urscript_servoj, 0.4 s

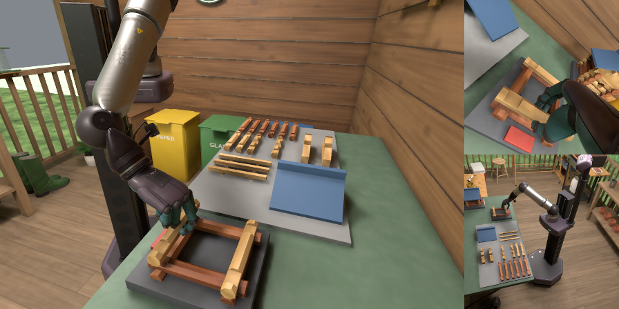R joints 66 69 -31 74 -90 -56 63, 232 -583 86, 4 -2 -100, 92 -39 5, 21, tips 15 29 124, 24 64 125, 6 65 125, -10 42 56, -22 41 51. Torso joints 821. Base. Camera 305 -966 438, 9 89 -45, 100 -9 2
servoj([1.1563, 1.2007, -0.5366, 1.2896, -1.5682, -0.9727, 1.1005])
rq_move(200)
set_thumb([0.015, 0.029, 0.124])
set_index([0.024, 0.064, 0.125])
set_middle([0.006, 0.065, 0.125])
set_ring([-0.010, 0.042, 0.056])
set_little([-0.022, 0.041, 0.051])
set_torso([0.821])
set_base([0.000, 0.000, 0.0000])

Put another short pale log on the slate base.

servoj([1.1544, 1.2222, -0.5323, 1.2830, -1.5553, -0.9541, 1.1068])
rq_move(240)
set_thumb([0.019, 0.050, 0.117])
set_index([0.022, 0.052, 0.122])
set_middle([0.006, 0.055, 0.121])
set_ring([-0.011, 0.043, 0.055])
set_little([-0.022, 0.042, 0.051])
set_base([0.000, 0.000, 0.0001])
